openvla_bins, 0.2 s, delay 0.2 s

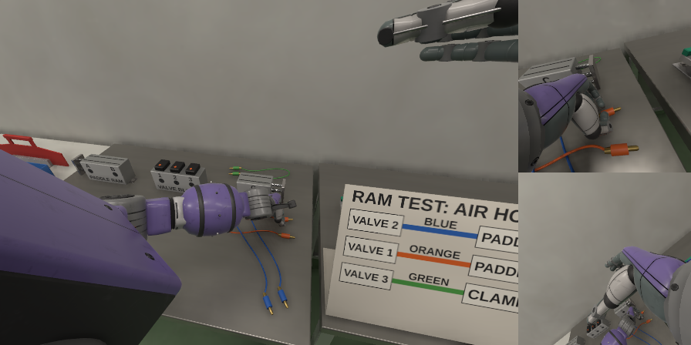R 129 -117 181, -72 -22 65, 67 -45 59, 96, tips 15 -12 123, 21 106 124, 4 106 125, -13 107 122. L 77 152 749, 37 73 57, 1 61 -79, 2, tips 18 -34 104, 18 -60 105, 6 -43 72, -10 -40 65. Base. Head 41 38. Camera 591, 0 -79 -61

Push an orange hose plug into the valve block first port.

128 128 128 128 128 128 255 128 128 128 128 128 128 128 128 128 128 128 128 128 132 130 128 128 128 25 128 128 128 128 128 128 128 128 128 128 128 128 128 128 128 128 128
